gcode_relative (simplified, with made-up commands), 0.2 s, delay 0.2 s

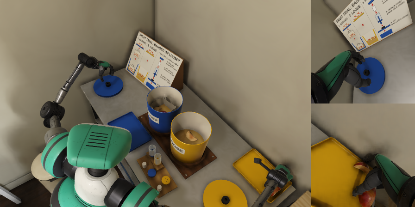R 639 -614 805, 8 -3 -100, 95 -30 8, 96, tips 15 -12 123, 24 106 124, 6 106 125, -10 40 66, -22 39 60. L 626 455 933, 0 1 -100, -100 5 0, 60, tips 15 -9 124, 24 -84 125, 6 -84 125, -10 -40 66, -21 -40 59. Base. Camera -71 -400 1898, 54 37 -76, 57 -82 0

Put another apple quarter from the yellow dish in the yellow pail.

T1 G91 G1 X-4.2 Y0.9 Z-0.2 A-0.3 B0.4 C0.0 S76.7
T1 M100 (thumb) 0.1 9.0 0.3
T1 M100 (index) -0.1 -7.9 -0.5
T1 M100 (middle) 0.0 -7.3 0.0
T2 G91 G1 X0.0 Y0.0 Z0.0 A0.0 B0.0 C0.0 S59.8
